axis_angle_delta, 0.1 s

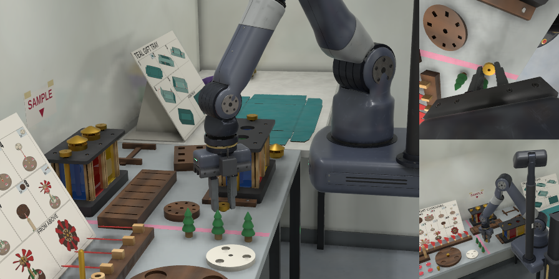R 336 288 51, 0 0 -100, -83 -55 0, 26. Base. Camera 36 1616 620, 23 -93 -30, -97 -23 -3

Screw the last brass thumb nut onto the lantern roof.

position: 0.0 -3.1 4.0; rotation: -0.02 -0.01 1.00 24.7; gripper: 0.1
base: 0.0 0.0 0.0
